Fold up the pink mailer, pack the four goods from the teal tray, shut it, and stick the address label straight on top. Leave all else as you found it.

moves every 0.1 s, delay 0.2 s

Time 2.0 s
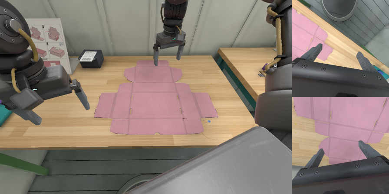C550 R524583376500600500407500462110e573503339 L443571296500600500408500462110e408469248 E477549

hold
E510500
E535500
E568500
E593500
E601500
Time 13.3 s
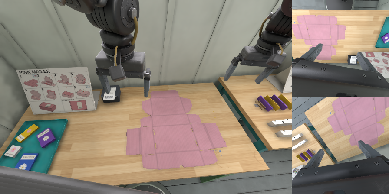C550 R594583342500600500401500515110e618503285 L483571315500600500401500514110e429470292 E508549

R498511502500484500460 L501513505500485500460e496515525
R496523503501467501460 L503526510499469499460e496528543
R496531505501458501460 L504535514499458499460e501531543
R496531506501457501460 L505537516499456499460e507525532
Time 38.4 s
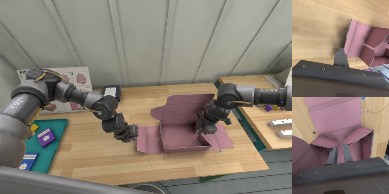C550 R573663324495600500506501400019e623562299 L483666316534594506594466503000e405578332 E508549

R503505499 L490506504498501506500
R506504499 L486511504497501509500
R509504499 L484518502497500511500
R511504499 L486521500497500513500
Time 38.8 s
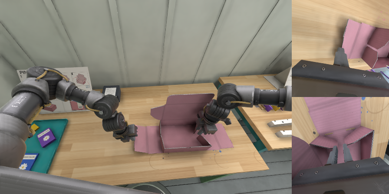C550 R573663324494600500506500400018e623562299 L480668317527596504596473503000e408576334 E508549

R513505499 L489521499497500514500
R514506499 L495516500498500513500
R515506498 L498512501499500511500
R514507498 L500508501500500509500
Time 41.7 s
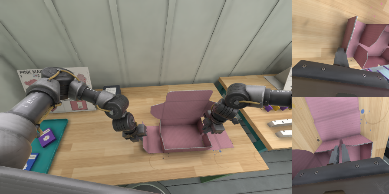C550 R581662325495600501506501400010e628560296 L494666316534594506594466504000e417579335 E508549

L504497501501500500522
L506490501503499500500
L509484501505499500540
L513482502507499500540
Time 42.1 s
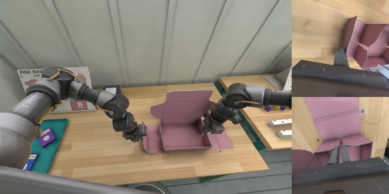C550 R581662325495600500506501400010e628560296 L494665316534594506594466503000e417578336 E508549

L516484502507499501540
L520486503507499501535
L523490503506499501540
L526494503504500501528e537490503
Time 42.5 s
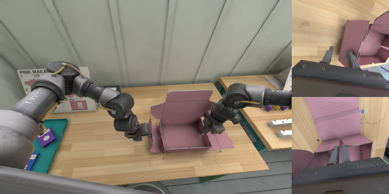C550 R581662325495600501506501400010e628560296 L499658317533593516594466502057e428572339 E508549

L531499503502500501500
L535504502
L537509502
L535514502500500502500
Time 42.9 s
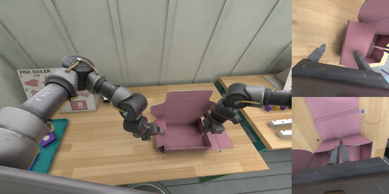C550 R581662325495600501506501400010e628560296 L510655318533592521594466501092e443570339 E508549

L529516502500500505496
L520517501499499510500
L512515501499499514490
L506513501499499516500
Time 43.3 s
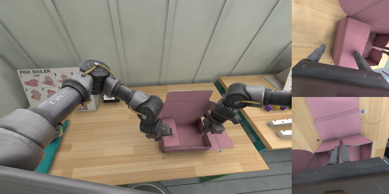C550 R581662325495600501506501400010e628560296 L522660318530593521595469501092e454573336 E508549

L502511500500499516493
L500511500500498516500
L498514500500498512489
L498517501500499506500
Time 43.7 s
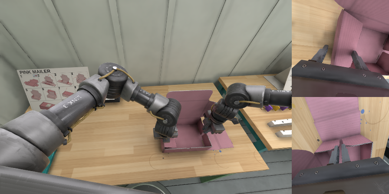C550 R581662325495600501506501400010e627560296 L525665318507598521600492503075e474573330 E508549

L496521501500500502492
L496522501
L497518500
L497513500
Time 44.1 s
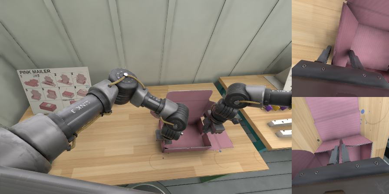C550 R581662325495600501506501400009e627560295 L524672318499598521600500504056e476578327 E508549

L497506500500500500480
L498502500
L496499501499500501460
L495498501500500501463
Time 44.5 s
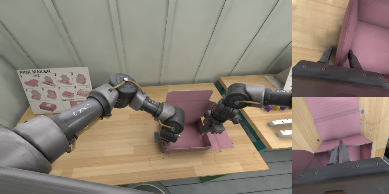C550 R581662325495600501506501400009e627560295 L523677318499598521600500505042e476580326 E508549

L495498501500500500500
L501497501
hold
hold
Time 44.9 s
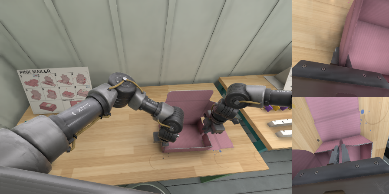C550 R582662325495600500506501400009e628560295 L521676318498598520600501505009e475580327 E508549

hold
hold
hold
L502502501500500498508
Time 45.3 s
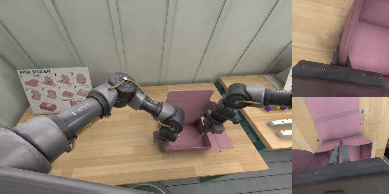C550 R581662325495600500506501400009e628560295 L521676318497598520600502505008e475580327 E508549

L502506501501500498500
L502508501503500499500e503502498
L502508501506500500500
L502508500508500501500
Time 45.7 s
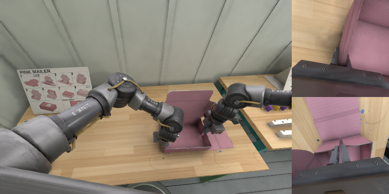C550 R581662325495600500506501400009e628560296 L521677318499598521600500505009e476580327 E508549

L502509500510500501500
L502509500511500501500
L503509500512501500500
hold
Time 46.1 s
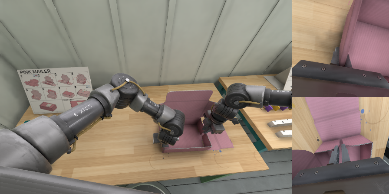C550 R581662325495600500506501400009e628560296 L521677318498596526600500505009e478580326 E508549

L502509499507500500508
L502507499500500500500
L502505499494500500500
L502504499493500500500
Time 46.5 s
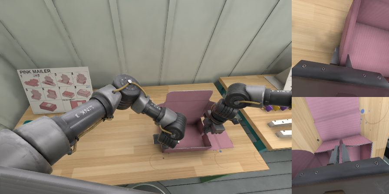C550 R582662325495600500506501400009e628560296 L521677318498595530600500505010e479580325 E508549

hold
hold
hold
hold
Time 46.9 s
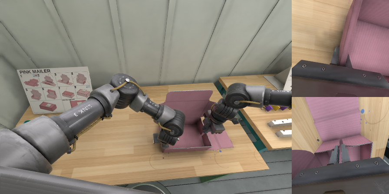C549 R581662325495600501506501400009e628560296 L521677318498597525600500505010e477580326 E508549

R502493498 L502502502497500500490
R502480497499499500491 L502501502496500499500
R501480493500492500500 L501500501496500500500
R499489485500484500500 L497500499498500500500
R498498482500480500500 L483500500
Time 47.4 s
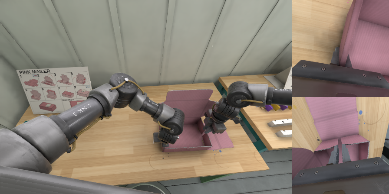C550 R581657323495600500507500400011e628556294 L521677317499598522600500505010e474580326 E508549

R497501485500479500500e500497500 L468501501500501500500
R494504489501479499500e496497504 L459501502500502500500
R491506492501479499500 L455500502
R488508493500479499500 L453500502500501501500
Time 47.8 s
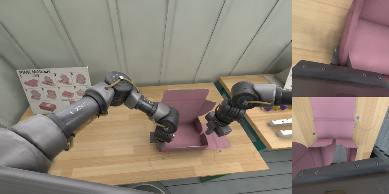C550 R580656317495600499535501406000e629555294 L513677318500598521600500503009e465580331 E508549

R487510495500479499500 L454501501500502501500
R486512498501479500500 L455501501e460496510
R485513500501479500500 L454500501499501500500e458495508
R484513501501479499500 L454500501499501500500
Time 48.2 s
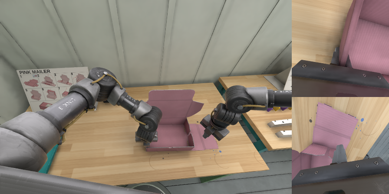C550 R576660315497600499562501421000e625558297 L494678319500598521600500501009e449579335 E508549

R483513500500479499500 L454500502500502500500
R483513500500479499500 L454500502500502500500
R484514500501479500500 L455501501
R484514500501479500500 L455501501500501500500
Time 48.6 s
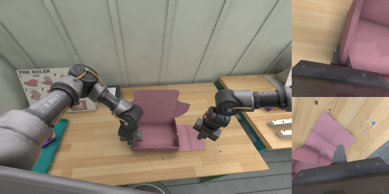C550 R570664315498600499580501440000e620561301 L477677319500598520600500499009e435577337 E508549

R484514500501479500500 L455500501500501501500e444504488
R483513501501479499500 L460500501499501501500
R483512501501480499500e480505511 L468501501500501500500
R485511500501482500500 L481501501
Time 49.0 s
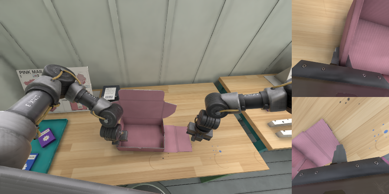C550 R563670315499600499595501467000e612565306 L459677320500598521600500497009e413577335 E508549

R489510500500485500500
R495511500500491500500
R499511500
R500510500
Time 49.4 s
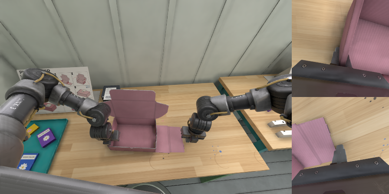C550 R557675316500600500600500495000e605569310 L450678321501598521600500496009e402577331 E508549

R498508500
R499505500
hold
hold
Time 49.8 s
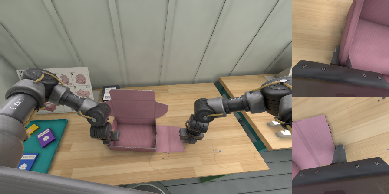C550 R557679316500600500600500496000e604571310 L450678321501598521600500496009e401577331 E508549

L500500500
hold
L499500499
hold
L499500499
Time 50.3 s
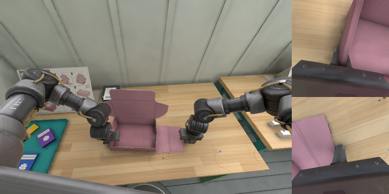C550 R557679316500600500600500496000e604571310 L450678321501598521600500496009e401578331 E508549

hold
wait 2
R496502500
R493502500
R489502500
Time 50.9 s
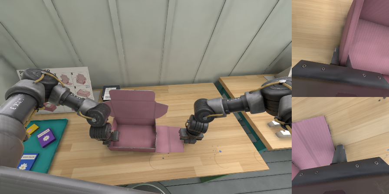C550 R556679316500600500600500496000e604571310 L450678320501598521600500496009e401578331 E508549

R488501500
R490497500500500502500
R493490500500500503500
R493483501500500506500
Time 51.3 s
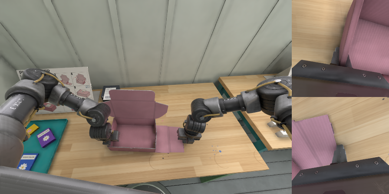C550 R554679316501600500600499496000e602571311 L449678320500598521600500496009e401578331 E508549

R492480500500500508500
R489480500501500512500
R486481500501500516500
R483483500500500518500
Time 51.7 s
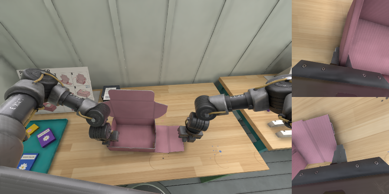C550 R552673316494600500600506496000e605568309 L449678320500598521600501496009e401577331 E508549

R482485501500500518500e527499483
R485491500500500513500
R491497500
hold
